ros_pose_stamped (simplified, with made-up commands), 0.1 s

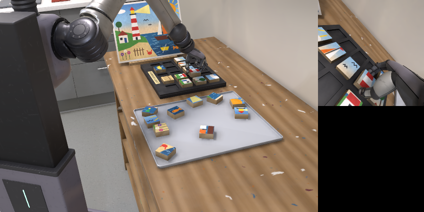R 507 -392 50, 3 13 -99, 53 -84 -9, 39, tips 12 13 105, 20 65 105, 6 65 105, -9 36 47. Base. Camera -721 -599 610, 83 25 -51, 26 -96 -5
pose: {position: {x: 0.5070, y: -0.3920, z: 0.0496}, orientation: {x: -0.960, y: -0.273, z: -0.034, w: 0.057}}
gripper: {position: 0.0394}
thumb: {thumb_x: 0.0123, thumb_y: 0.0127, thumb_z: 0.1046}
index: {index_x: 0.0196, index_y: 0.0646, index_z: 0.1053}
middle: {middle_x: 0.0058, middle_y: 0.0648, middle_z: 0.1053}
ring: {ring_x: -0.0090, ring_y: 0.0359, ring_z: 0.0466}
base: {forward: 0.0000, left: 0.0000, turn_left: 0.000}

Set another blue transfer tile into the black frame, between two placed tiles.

pose: {position: {x: 0.5068, y: -0.3940, z: 0.0407}, orientation: {x: -0.959, y: -0.269, z: -0.062, w: 0.066}}
gripper: {position: 0.0245}
thumb: {thumb_x: 0.0127, thumb_y: 0.0247, thumb_z: 0.1026}
index: {index_x: 0.0189, index_y: 0.0585, index_z: 0.1043}
middle: {middle_x: 0.0057, middle_y: 0.0587, middle_z: 0.1036}
ring: {ring_x: -0.0091, ring_y: 0.0360, ring_z: 0.0474}
